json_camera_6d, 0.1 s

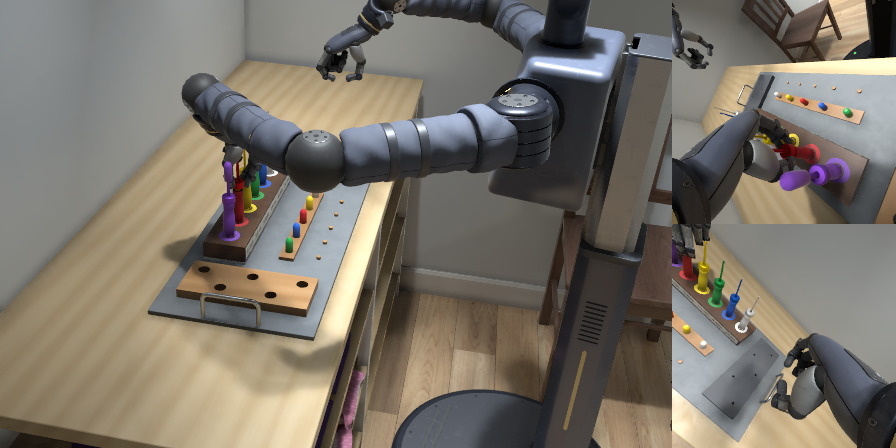R 10 -323 1826, -5 87 49, -100 -3 -4, 11, tips 17 28 106, 18 66 108, 6 44 74, -10 40 66, -21 39 59. L -192 -84 1562, -21 83 51, -68 26 -69, 16, tips 16 -32 124, 24 -64 125, 6 -63 125, -10 -41 57, -22 -41 52. Base. Camera 854, 5 -87 -50
{"right": {"position": [0.010, -0.323, 1.826], "rotation": [0.016, 0.496, -0.868, -0.999, -0.032, -0.037], "gripper": 0.011, "thumb": [0.017, 0.028, 0.106], "index": [0.018, 0.066, 0.108], "middle": [0.006, 0.044, 0.074], "ring": [-0.010, 0.040, 0.066], "little": [-0.021, 0.039, 0.059]}, "left": {"position": [-0.192, -0.084, 1.562], "rotation": [0.708, 0.491, -0.508, -0.675, 0.257, -0.692], "gripper": 0.016, "thumb": [0.016, -0.032, 0.124], "index": [0.024, -0.064, 0.125], "middle": [0.006, -0.063, 0.125], "ring": [-0.010, -0.041, 0.057], "little": [-0.022, -0.041, 0.052]}, "base": [0.000, 0.000, 0.000]}

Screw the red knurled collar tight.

{"right": {"position": [0.010, -0.323, 1.826], "rotation": [0.016, 0.495, -0.869, -0.999, -0.031, -0.037], "gripper": 0.012, "thumb": [0.017, 0.028, 0.106], "index": [0.018, 0.066, 0.108], "middle": [0.006, 0.044, 0.075], "ring": [-0.010, 0.040, 0.065], "little": [-0.021, 0.039, 0.059]}, "left": {"position": [-0.193, -0.084, 1.563], "rotation": [0.278, 0.604, -0.747, -0.945, 0.032, -0.326], "gripper": 0.002, "thumb": [0.015, -0.045, 0.120], "index": [0.023, -0.056, 0.123], "middle": [0.006, -0.056, 0.122], "ring": [-0.011, -0.042, 0.057], "little": [-0.021, -0.041, 0.052]}, "base": [0.000, 0.000, 0.000]}
